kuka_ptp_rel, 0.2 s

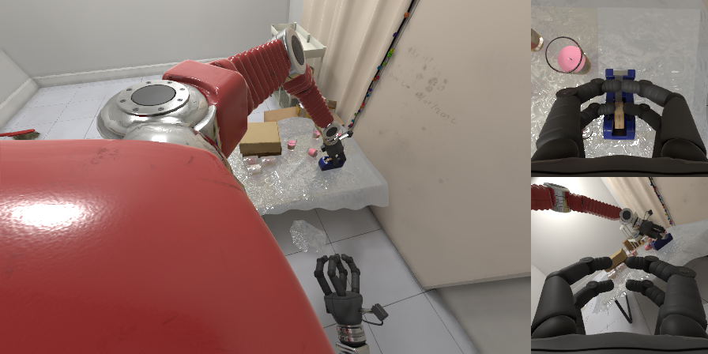R joints 28 18 -49 98 125 -32 13, 416 141 178, 20 97 13, 80 -8 -60, 16, tips 18 -16 131, 18 16 130, -18 16 130, -18 -16 130. L joints -65 125 36 68 119 -10 87, 680 548 58, 47 -1 -88, -2 -100 0, 0, tips 18 8 130, 18 -5 130, -18 -13 130, -18 13 131. Torso joints 50. Camera 206 71 697, 15 57 -81, 97 -25 0

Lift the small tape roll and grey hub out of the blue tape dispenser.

R: GRIP(16.5)
L: PTP_REL {A1 2.03, A2 0.10, A3 -1.70, A4 0.84, A5 -0.39, A6 -0.82, A7 1.09}
